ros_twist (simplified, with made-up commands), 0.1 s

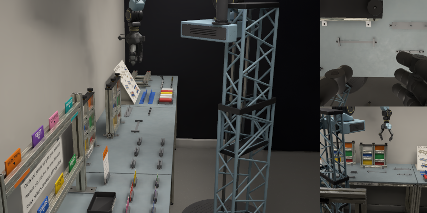R 671 120 1184, 1 0 -100, 66 -75 0, 69, tips 0 -47 176, 30 45 178, 0 45 178, -30 45 178. Base. Camera -1246 1716 1621, 70 -66 -28, -69 -73 1

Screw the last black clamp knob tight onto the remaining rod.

twist: {linear: {x: -0.027, y: -0.016, z: 0.012}, angular: {x: 0.00, y: 0.00, z: 0.12}}
gripper: {position: 0.070}
thumb: {thumb_x: 0.000, thumb_y: 0.000, thumb_z: 0.000}
index: {index_x: 0.000, index_y: 0.000, index_z: 0.000}
middle: {middle_x: 0.000, middle_y: 0.000, middle_z: 0.000}
ring: {ring_x: 0.000, ring_y: 0.000, ring_z: 0.000}
cmd_vel: {linear: {x: 0.000, y: 0.000}, angular: {z: 0.00}}
